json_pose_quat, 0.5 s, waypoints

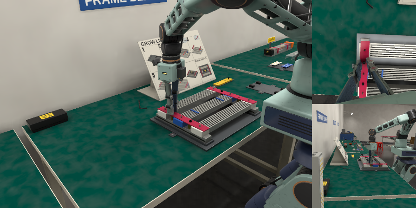R 422 210 880, -1 1 -100, 30 -95 -1, 18. Base. Camera -203 784 1302, 71 -56 -43, -64 -77 -5
{"arm": {"position": [0.422, 0.210, 0.880], "rotation": [0.005, -0.988, -0.153, 0.004], "gripper": 0.018}, "base": [0.000, 0.000, 0.000]}

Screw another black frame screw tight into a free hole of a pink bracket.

{"arm": {"position": [0.421, 0.209, 0.881], "rotation": [0.008, -0.731, -0.682, 0.002]}}
